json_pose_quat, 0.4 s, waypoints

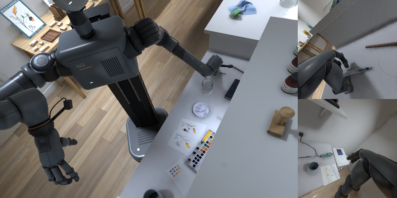R 494 -107 1258, 0 0 -100, 100 0 0, 96, tips 17 -13 122, 29 106 123, 6 107 125, -18 107 121. L -73 596 762, 1 0 -100, 95 -31 1, 14, tips 17 -25 108, 26 -67 110, 6 -44 75, -13 -40 66. Base. Camera 710 230 1796, -56 -9 -82, 17 96 -22
{"right": {"position": [0.494, -0.107, 1.258], "rotation": [0.000, -0.707, -0.707, 0.000], "gripper": 0.096, "thumb": [0.017, -0.013, 0.122], "index": [0.029, 0.106, 0.123], "middle": [0.006, 0.107, 0.125], "ring": [-0.018, 0.107, 0.121]}, "left": {"position": [-0.073, 0.596, 0.762], "rotation": [0.001, 0.810, 0.586, 0.003], "gripper": 0.014, "thumb": [0.017, -0.025, 0.108], "index": [0.026, -0.067, 0.110], "middle": [0.006, -0.044, 0.075], "ring": [-0.013, -0.040, 0.066]}, "base": [0.000, 0.000, 0.000]}

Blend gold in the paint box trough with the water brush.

{"left": {"position": [-0.080, 0.598, 0.736], "rotation": [0.001, 0.813, 0.583, 0.003], "thumb": [0.017, -0.024, 0.108], "middle": [0.006, -0.044, 0.074]}}
